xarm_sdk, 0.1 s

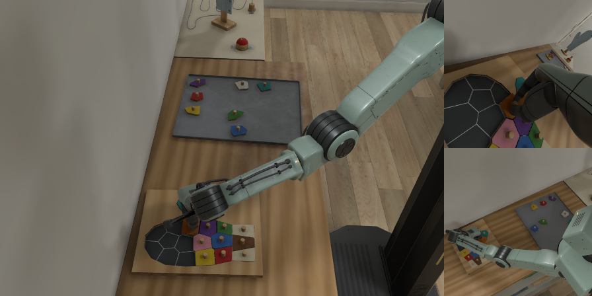R 700 239 40, 0 -2 -100, 35 -94 2, 1, tips 20 41 149, 22 69 150, 8 52 86, -13 49 76. Base. Camera 586 976 1046, 3 -72 -70, -100 -5 1
arm.set_servo_cartesian([700.0, 238.8, 40.2, 178.9, 0.5, 20.6])
arm.set_gripper_position(4)
arm.move_thumb(19.9, 40.8, 148.7)
arm.move_index(22.1, 68.8, 150.1)
arm.move_middle(8.3, 52.2, 85.7)
arm.move_ring(-13.3, 48.8, 76.0)
base.move(0.0, 0.0, 0.0)

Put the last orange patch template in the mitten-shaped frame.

arm.set_servo_cartesian([698.5, 238.4, 37.4, 178.9, 0.5, 20.6])
arm.set_gripper_position(3)
arm.move_thumb(20.3, 42.9, 148.3)
arm.move_index(22.4, 66.4, 149.5)
arm.move_middle(8.3, 52.0, 86.3)
arm.move_ring(-13.4, 48.8, 75.9)
